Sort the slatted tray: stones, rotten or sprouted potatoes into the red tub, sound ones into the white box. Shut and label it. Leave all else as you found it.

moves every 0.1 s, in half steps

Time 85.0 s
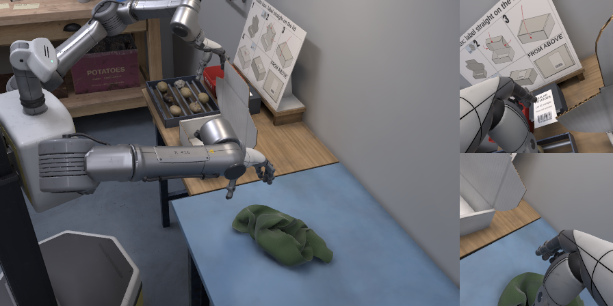C537 R519698476500600500579500561104t509490633i525612635m507613635r489613631e429636413 L493685608500600500421500439104t509510633i525388635m507387635r489387631e399648638

R498498500 L496498500
R496494500 L498494500
R496486500e504488500 L498486500e504490498
R496472500e506474500 L496474500e502476500
R498460500e506462500 L496460500e502464500
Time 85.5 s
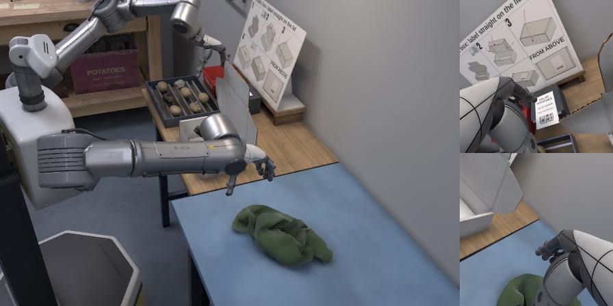C537 R519694476500600500579500561104t509490633i525612635m507613635r489613631e429633413 L493681608500600500421500439104t509510633i525388635m507387635r489387631e399646638

R498452500e504458502 L496452500e504458498
R498444500e502456502 L498444500e504454494
R496448500e502458502 L498448500e504456496
R496454500e504460500 L496454500e504460498
R498458500e506460500 L496458500e502462500
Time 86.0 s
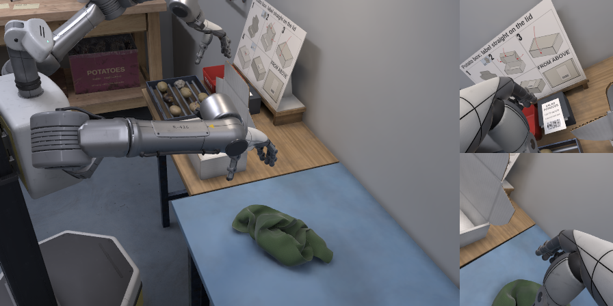C537 R519681476500600500579500561104t509490633i525612635m507613635r489613631e428621413 L493668608500600500421500439104t509510633i525388635m507387635r489387631e399634638

R498456500e506458502 L498458500e502460500
R498456500e504458502 L498456500e504460498
R496456500e504460500 L496456500e504460498
R496456500e506460500 L496458500e502460500
R498454500e506458500 L496456500e502458500
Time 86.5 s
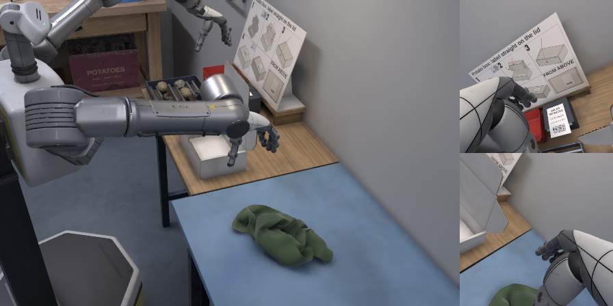C537 R519670476500600500579500561104t509490633i525612635m507613635r489613631e428610413 L493657608500600500421500439104t509510633i525388635m507387635r489387631e399622638

R498454500e506458502 L496454500e504460498
R496456500e504460502 L496456500e504462498
R496460500e506462500 L498462500e504464498
R496460500e506462500 L498462500e504462500
R498464500e508460499 L496464500e504464500
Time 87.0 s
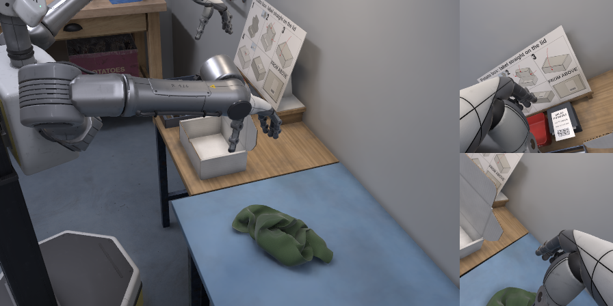C537 R519659476500600500579500561104t509490633i525612635m507613635r489613631e428599413 L493646608500600500421500439104t509510633i525388635m507387635r489387631e399611638

R498474500e508466499 L496472500e502470502
R496486500e508482499 L496484500e504484500
hold
hold
hold
hold
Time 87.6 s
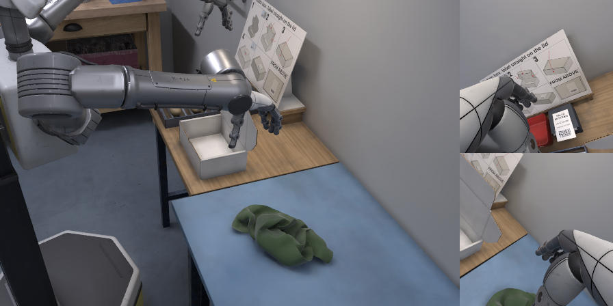C537 R520657476500600500579500561104t509490633i525612635m507613635r489613631e429594413 L493644608500600500421500439104t509510633i525388635m507387635r489387631e399607638

B499499498
B493496487
B483492470
B474488453
B468485443
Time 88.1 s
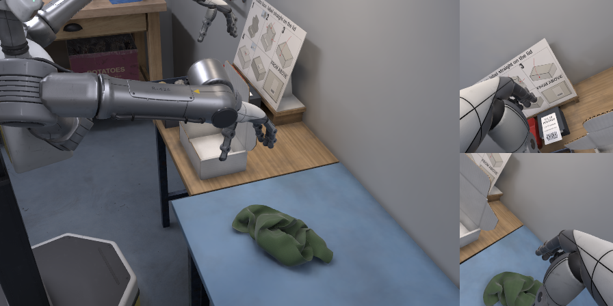C537 R513657457499600499584501554104t509490633i525612635m507613635r489613631e416594401 L497644591500600499416499446104t509510633i525388635m506387635r489387631e405607628

B466484439
B468485442
B474488452
B483492468
hold
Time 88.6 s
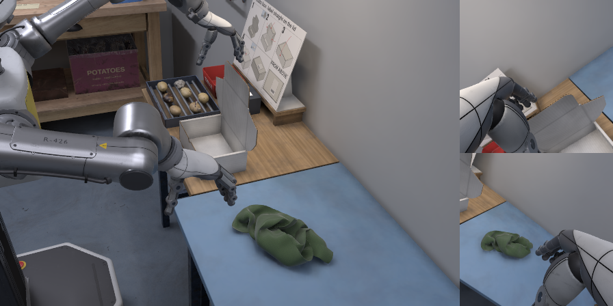C537 R490657414500600501593500538104t509490633i525612635m507613635r489613631e386594378 L499643548500600501407500462104t509510633i525388635m507387635r489387631e417607603

hold
L502502506
hold
hold
hold
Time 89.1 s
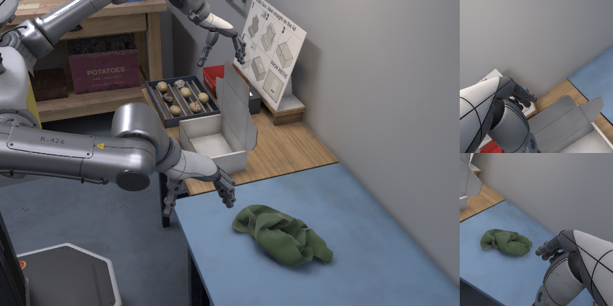C537 R490657414500600500593500537104t509490633i525612635m507613635r489613631e385594377 L500644548500600500407500463104t509510633i525388635m507387635r489387631e417607602

hold
hold
hold
hold
R501500514t500502501i500498501m500498500r500498500 L465506539t500498501i500502501m500502500r500502500
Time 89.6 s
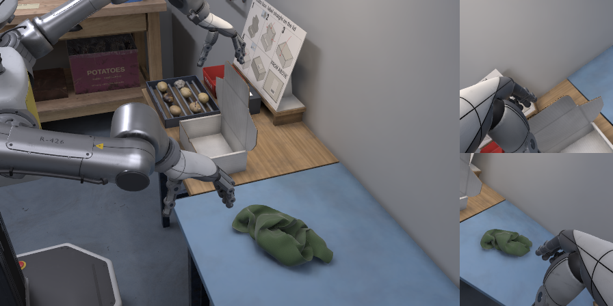C537 R490657414500600500593500537104t509490633i525612635m507613635r489613631e385594377 L500644548500600500407500462104t509510633i525388635m507387635r489387631e417607602

R506504528t501505501i500495501m500494500r500494500 L431516579t501495501i500505501m500506500r500506500
R507504538t501508500i500492500m500491500r500491500 L419520604t501492500i500509500m500509500r500509500
R507504538t502510500i500492499m500490500r500490500 L419518602t502490500i500508499m500510500r500510500
R508506534t502510500m500490500r500490500 L418520596t502490500m500510500r500510500
R510506529t502510500i500495499m500489500r500490500 L420520594t502490500i500505499m500511500r500510500
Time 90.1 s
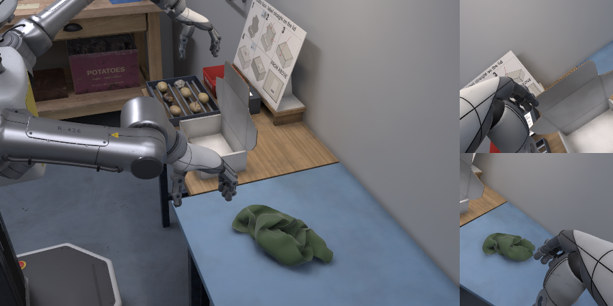C537 R492659422499600500593501537082t511502634i525601635m506601635r489601631e391592380 L481649571501600500407501463082t511498634i525399635m506400635r489399631e399610627

R508506532t502510500i500493500m500489500r500489500 L420520596t502490500i500507500m500511500r500511500
R506506534t502511500i500490500m500489500r500489500 L418520598t501496500m500505500r500505500
R506504536t502511500i500489500m500489500r500489500 L418520598t501496500i500506500m500504500r500504500
R508504534t502509500i500489500m500495500r500495500e528482522 L418520598t500498500i500502500m500501500
R508506534500502500500t500503500i500495500m500495500r500495500e526476530 L418520596t500489499i500506500m500504499
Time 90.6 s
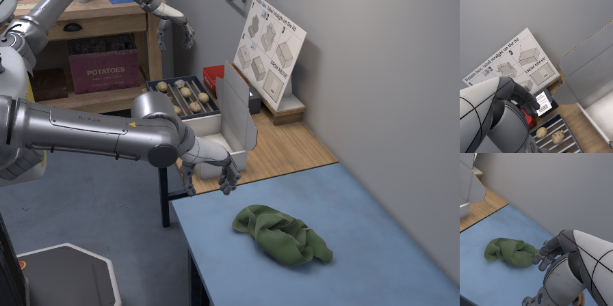C537 R495661431499600500593501537051t513518634i525587635m506584635r489585631e397589384 L460654596501600500407501463064t512489634i525408635m506410635r489409631e371616645

R508506534t500502500i500495500m500497500r500497500e524476532 L418520596500502502500t500499500i500503500m500501500
R508506534t500501500i500498500m500499500r500497500e524478532 L420520596i500502500
R508506532t501513498i500492499m500496499e524480532 L420520596
R508506532t500501500i500498500m500499500e524480532 L420520594m500499500
R508506532t500505500i500497500m500497500e524482532 L422520594
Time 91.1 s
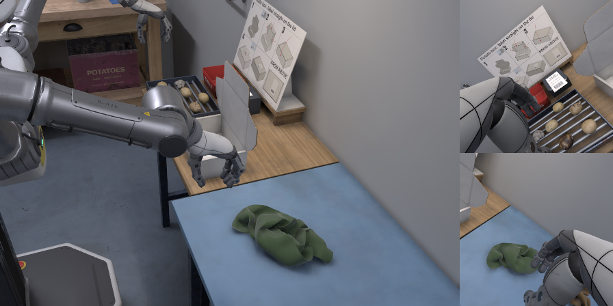C537 R498663440499600500593501537037t515526633i525579635m506580635r489582631e403583392 L438660622500600500407500464060t512487634i525411635m506411635r489410631e337622651

R508506532t499495501i500502501m500501501e524484532 L422520594
R508506530e522488529 L428518587
R505502518m500501500 L454510553
L483502517
hold
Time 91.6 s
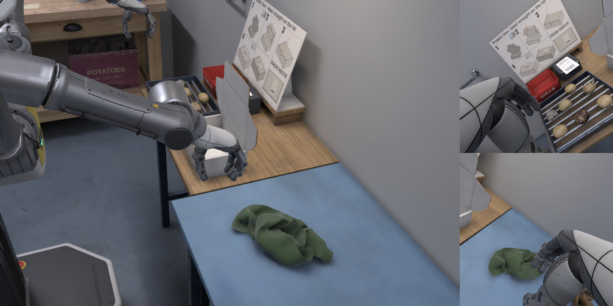C537 R500664446499600499593501536043t514521634i525581636m506581635r489582631e407580398 L424664639500600500407500464061t512488634i525411635m506410635r489410631e316622647

hold
L498498498
hold
R496498498
R494496496 L496496498
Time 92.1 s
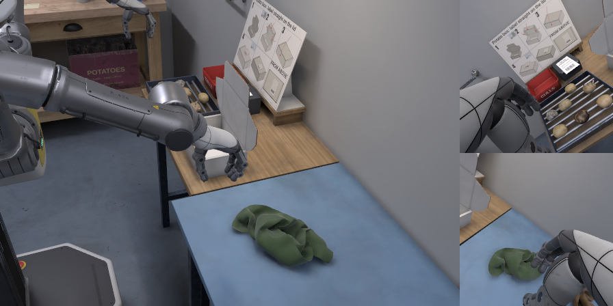C537 R500664446500600500593501537043t514521634i525581636m506581635r489582631e407580398 L424664639500600500407500463061t512488634i525411635m506410635r489410631e316622647

hold
hold
hold
hold
L498500496
L499498492496500498500
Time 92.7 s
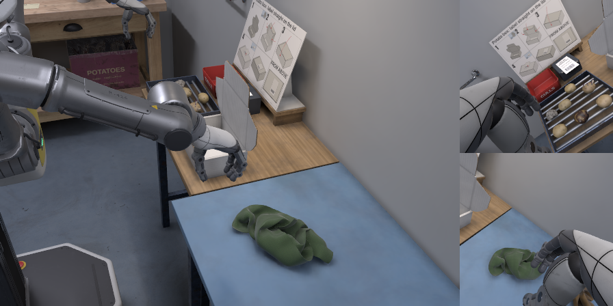C537 R500664446499600500593501536043t514521634i525581636m506581635r489582631e406580398 L424664639500600500407500463061t512488634i525411635m506410635r489410631e316622647

L505498484488498497500
L508498473480496495500
L511496461472494494500
L515490453463492492500
L520484446457490491500
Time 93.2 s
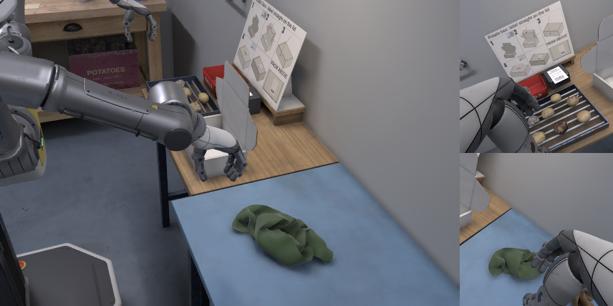C537 R500664446499600500593501536043t514521634i525581636m506581635r489582631e406580398 L428663629506597475409495459061t512488634i525411635m506410635r489410631e317623648

L524478444449486489500
L528470442439482490500
L530460444433476491500
L537448451425472491500
L542436463417468492500
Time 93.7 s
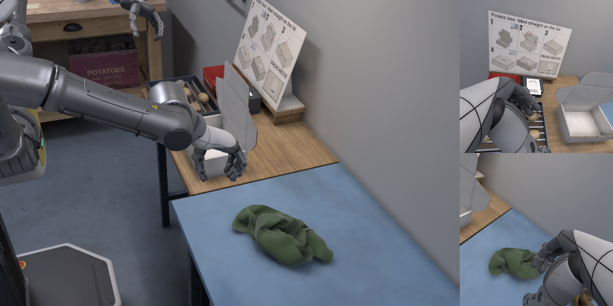C537 R500664446499600500593501536043t514521634i525581636m506581635r489582631e406580398 L438651612524565428417474450061t512488634i525411635m506410635r489410631e319624649

L547430483411462494500e506500502
L552426504408456498500
L556424530402452501500
L562434556394446505500
L567448578381440514500
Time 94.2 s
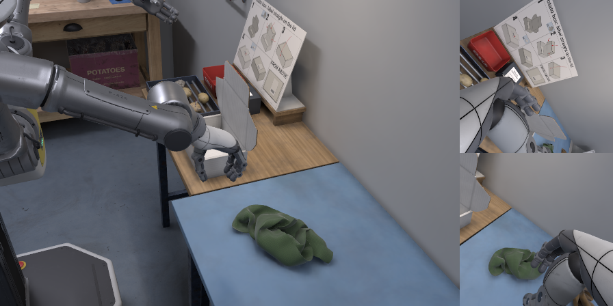C537 R499664446499600500593501536043t514521634i525581636m506581635r489582631e406580398 L455629619560491421440430462061t512488634i525411635m506410635r489410631e321626650

L570470583369438523500
L568500580366438531500e531506508
L561532578364440535500e535504508
L551560577362438537500
L541582573362438539500
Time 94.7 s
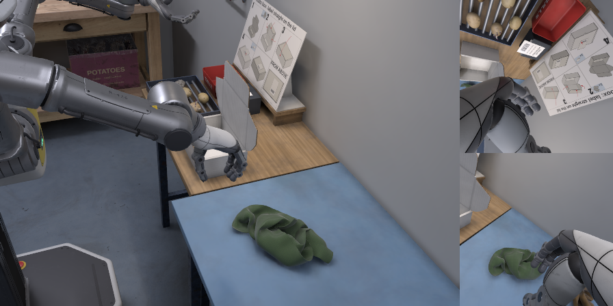C537 R500664446499600500593501536043t514521634i525581636m506581635r489582631e406580398 L473635645593464506465418545061t512488634i525411635m506410635r489410631e329628652

L528568558368440535500
L519524537375442525500e530496502
L511478511383444514500e528484498
L503454492386448508500e526480496
L498452476390452508500
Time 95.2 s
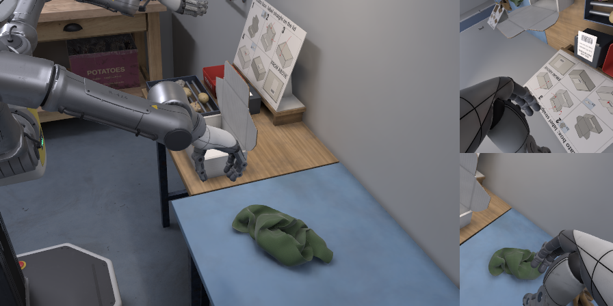C537 R500664446499600500593501536043t514521634i525581636m506581635r489582631e406580398 L476638653576523561440490579061t512488634i525411635m506410635r489410631e336627653

L494462468392456507500
L492478470397452511500
L494510496407444520500
L496546524424440531500e552510502
L494572534438442536500e560522504
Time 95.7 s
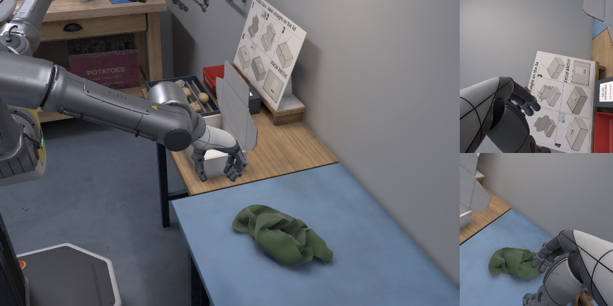C537 R499664446499600500593501536043t514521634i525581636m506581635r489582631e406580398 L474644652537581545408527529061t512488634i525411635m506410635r489410631e345625652

L486580529446446538500e558522502
L477572516453450539500e554520500
L472566502459454539500e552524500
L471558492464460537500e546524499
L471550488468466534500e542526499
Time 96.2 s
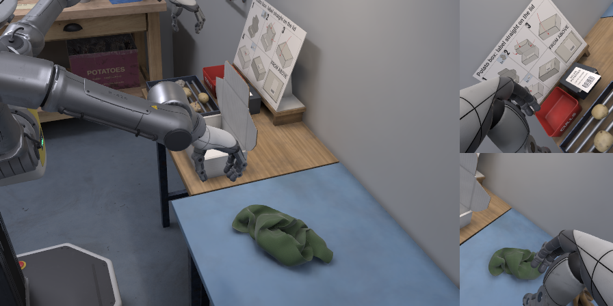C537 R500664446499600500593501536043t514521634i525581636m506581635r489582631e406580398 L466664653493599512402495481061t512488634i525411635m506410635r489410631e357630653

L471542488472472532500e536522498
L473534486478476528500e532520498
L477526486482480523500e528520498
L479518487485486519500e524516498
L483512491491490515500
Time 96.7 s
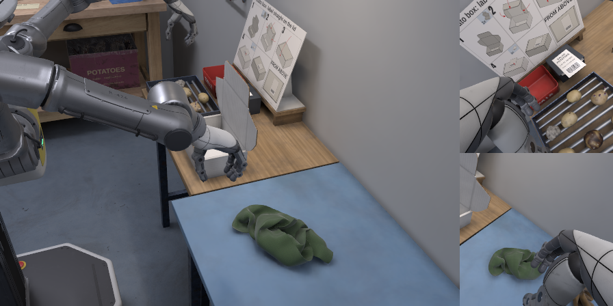C537 R500664446499600500593501536043t514521634i525581636m506581635r489582631e406580398 L459672648471595490411469467061t512488634i525411635m506410635r489410631e363635653

L489506493495494510500
L496500496
L498500498
hold
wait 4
L500498498
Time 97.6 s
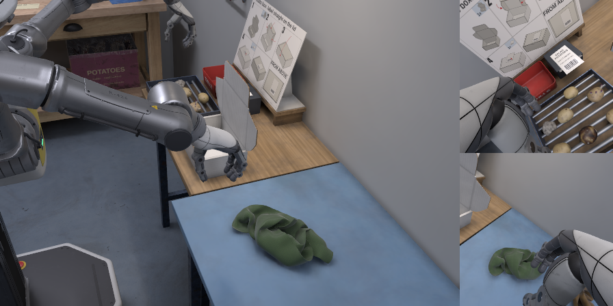C537 R500664446499600500593501536043t514521634i525581636m506581635r489582631e406580398 L458672647468594488413466466061t512488634i525411635m506410635r489410631e365636652

hold
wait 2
R498498500
R500496504502498498500
R505492512504494494500
R507486520505490490500e505508492
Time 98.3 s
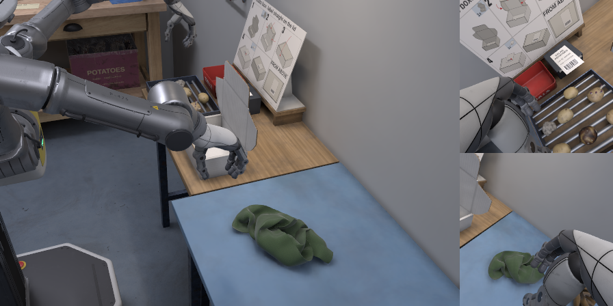C537 R501663448502600502592497539043t514521634i525581636m506581635r489582631e407580397 L458672647468594488412466466061t512488634i525411635m506410635r489410631e365636652

R512480527509484485500e507510489
R516474535511482479500e509516483
R521466539512480475500e512522475
R525458540512480471500e514528471
R529452540512482465500e516532467
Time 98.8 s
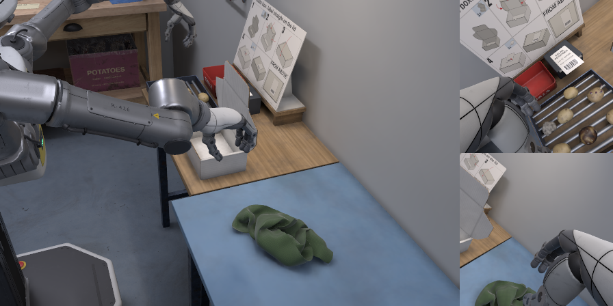C537 R507654458522597513581474553043t514521634i525581636m506581635r489581631e408585392 L458672647468594488412466466061t512488634i525411635m506410635r489410631e365636652

R531446536511484461500e516536465
R534438528511488457500e517540463
R537436516507494455500e519546461
R538438503503500456500e521550460
R539442489499506460500e523554460
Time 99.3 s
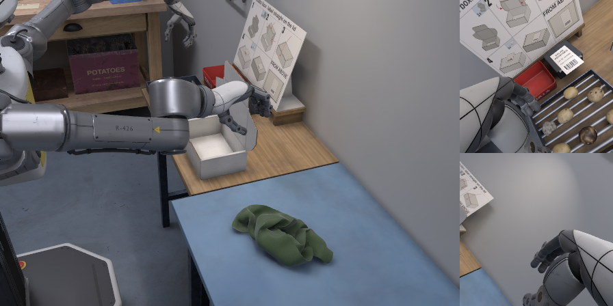C537 R519637464555581520561444556043t514521634i525581636m506581635r489581631e411595382 L458672647468594488412466466061t512488634i525411635m506410635r489410631e365636652

R536450475493512462500e525558460
R533464462488518469500e527562462
R529482452480520477500e528566464
R522502444475522486500e530568468
R512520443470522496500e530568472
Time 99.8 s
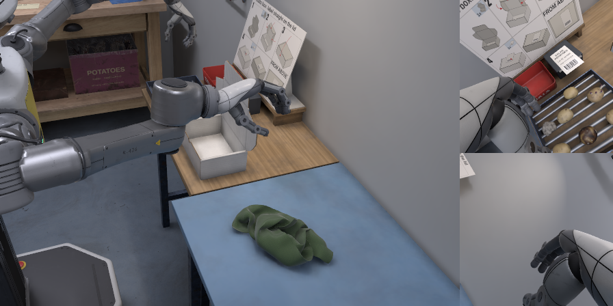C537 R529632452572569498558441556043t514521634i525581636m506581635r489581631e417610373 L458672647468594488412466466061t512488634i525411635m506410635r489410631e365636652

R502536442464518506500e530568476
R492552442461514517500e529568480
R484560445464508529500e531570484
R480568447473502540500e533578486
R477568455487494547500e533582490
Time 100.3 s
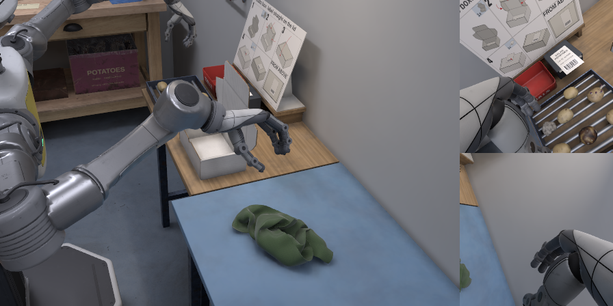C537 R527648437554580472571474565043t514521634i525581636m506581635r489581631e426630368 L458672647468594488412466466061t512488634i525411635m506410635r489410631e365636652

R472562472499486550500e534580496
R465556488507478550500e534576502
R458546505511470545500e532570506
R453538515513464541500e531562510
R449528522515458537500e531556514
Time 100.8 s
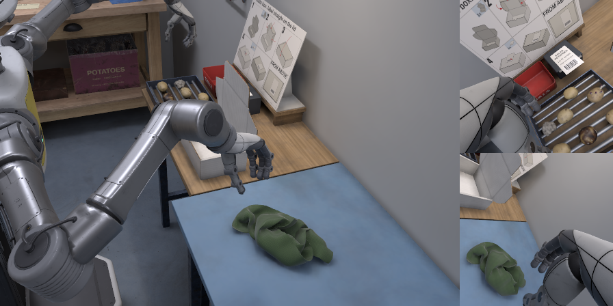C537 R516662438523597489557496582043t514521634i525581636m506581635r489581631e433650368 L458672647468594488413466466061t512488634i525411635m506410635r489410631e365636652

R447520524516456531500e527552514
R449512524518458523500e523548514
R453506521517460519500e519542513
R459500519515464515500e523534516
R467496514513470511500
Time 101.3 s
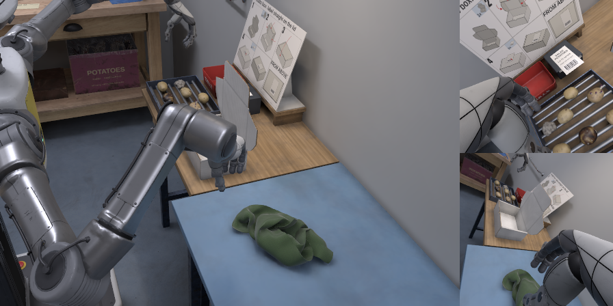C537 R503665444506599508525491596043t514521634i525581636m506581635r489581631e438663371 L458672647468594488412466466061t512488634i525411635m506410635r489410631e365636652

R473496510511476507500
R480494505508484503500
R488498503506492502500 L496498500
R494498500502498502500
hold
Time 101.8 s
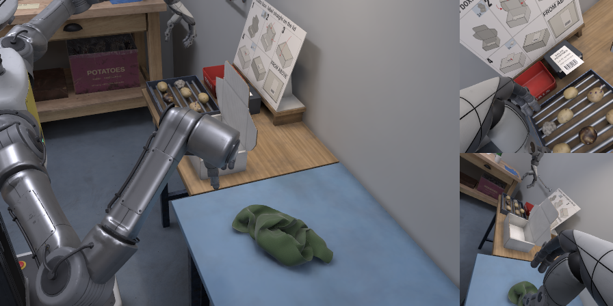C537 R500664445502599514515486598043t514521634i525581636m506581635r489581631e439666372 L458672647468594488412466466061t512488634i525411635m506410635r489410631e365636652

hold
hold
R498498500
L500512498502500496500m500501500
L507552489505500486500
L515590483508498475500
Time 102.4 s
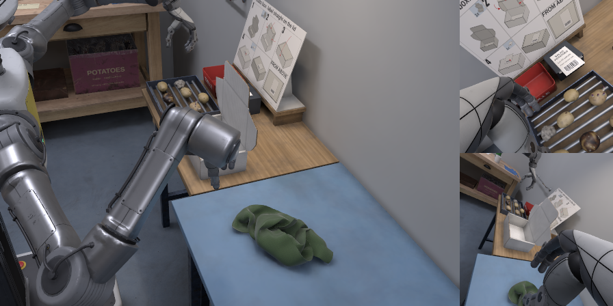C537 R500664445502599514515486598043t514521634i525581636m506581635r489581631e440666372 L460680646474596490411473465061t512488634i525411635m506411635r489410631e363639653

L517604479510498471500
L518608477510500469500
L518610477510500469500
L515596479508500473500e482554507
L507554485505500484500
